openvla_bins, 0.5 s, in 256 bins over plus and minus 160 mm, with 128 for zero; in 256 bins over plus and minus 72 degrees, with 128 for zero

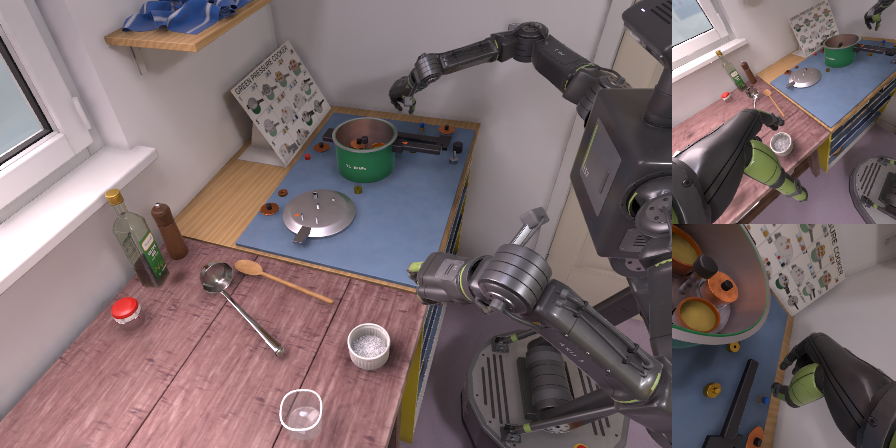R 225 -374 1479, 31 42 86, -82 -34 46, 12, tips 15 27 124, 15 66 126, 7 43 74, -10 41 65, -22 39 59. L 191 110 748, 28 50 82, 77 39 -50, 96, tips 15 12 123, 23 -106 124, 6 -106 125, -10 -40 66, -21 -39 60. Base. Camera 877, -7 -74 -67

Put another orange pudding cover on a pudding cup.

208 119 167 133 177 171 33 128 128 128 128 128 128 128 128 128 128 128 128 128 128 128 128 128 128 128 128 128 255 128 128 128 128 128 128 128 128 128 128 128 128 128 128 128 128 128 128
